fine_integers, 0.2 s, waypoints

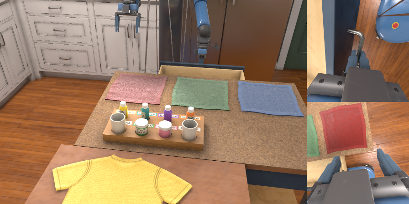R 500 -150 1040, 42 0 -91, 0 -100 0, 94. L 242 231 723, 27 -2 -96, -96 -2 -27, 10. Base. Camera 1826 209 1541, -81 -14 -57, -17 99 -1
49960,-15037,103967,-30659,-24,-6784,9400,24172,23099,72347,-21022,20659,-3050,983,0,0,0

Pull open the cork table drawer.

49827,-15035,104045,-30655,-24,-6807,9400,23040,23060,72232,-21123,20959,-2565,587,1,24,5
